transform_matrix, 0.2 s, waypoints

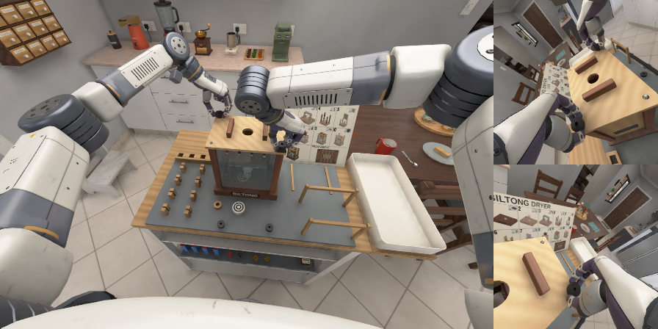R 539 -52 311, 0 0 -100, 48 -88 0, 20, tips 15 29 124, 24 64 125, 6 64 125, -10 43 56, -22 42 51. L 676 167 311, 0 0 -100, -16 99 0, 20, tips 15 -29 124, 24 -64 125, 7 -64 125, -10 -43 56, -22 -42 51. Base. Head 6 50. Camera 128 9 692, 64 7 -76, 11 -99 0
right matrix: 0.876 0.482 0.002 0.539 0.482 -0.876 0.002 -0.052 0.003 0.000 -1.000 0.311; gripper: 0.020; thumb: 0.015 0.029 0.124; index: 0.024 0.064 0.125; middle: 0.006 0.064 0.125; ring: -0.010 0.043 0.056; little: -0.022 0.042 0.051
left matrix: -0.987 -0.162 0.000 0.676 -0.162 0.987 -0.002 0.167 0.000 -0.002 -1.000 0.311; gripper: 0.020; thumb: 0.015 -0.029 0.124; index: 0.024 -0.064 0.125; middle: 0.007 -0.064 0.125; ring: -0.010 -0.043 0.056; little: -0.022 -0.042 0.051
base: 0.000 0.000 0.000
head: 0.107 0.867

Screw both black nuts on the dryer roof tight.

right matrix: 0.982 0.187 0.003 0.539 0.187 -0.982 0.001 -0.053 0.003 0.000 -1.000 0.312; gripper: 0.004; thumb: 0.018 0.049 0.118; index: 0.022 0.052 0.122; middle: 0.006 0.056 0.122; little: -0.021 0.041 0.051
left matrix: -0.987 0.160 0.000 0.675 0.160 0.987 -0.001 0.166 0.000 -0.001 -1.000 0.312; gripper: 0.004; thumb: 0.016 -0.049 0.118; index: 0.023 -0.055 0.122; middle: 0.006 -0.054 0.121; ring: -0.010 -0.044 0.056; little: -0.021 -0.041 0.051
